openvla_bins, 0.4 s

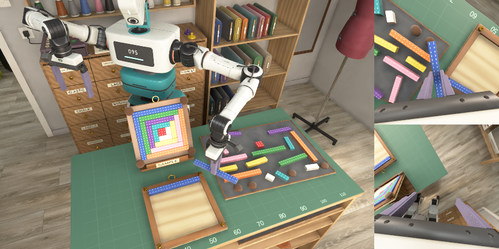R -458 -140 1036, 0 74 67, -93 -24 27, 128. L 120 191 1065, 0 73 68, -52 58 -63, 23. Base. Camera 939, 0 -74 -68

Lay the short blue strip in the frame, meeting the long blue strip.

128 128 128 128 128 128 255 81 169 83 127 167 163 0 128 128 128
